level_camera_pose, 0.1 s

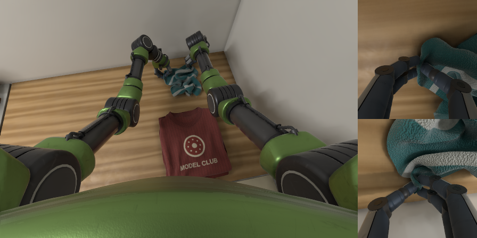R 66 772 666, -33 93 19, -88 -23 -42, 0, tips 0 -8 145, 12 8 145, -12 5 147. L -91 777 587, 2 100 4, 100 -2 1, 0, tips 0 13 145, 12 -3 147, -12 -5 146. Base. Head 0 68. Camera 800, 0 93 37, 100 0 0
R516693416467593519412477458000t500500500i500500500m500500500 L477694397502600504600498501000t500500500i500500500m500500500 B500500500 E500500

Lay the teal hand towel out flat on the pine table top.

R517689416469593521412481457000t500529482i500479490m500477487 L477690396500600506600500500000t500472484i500525485m500523487 E499500
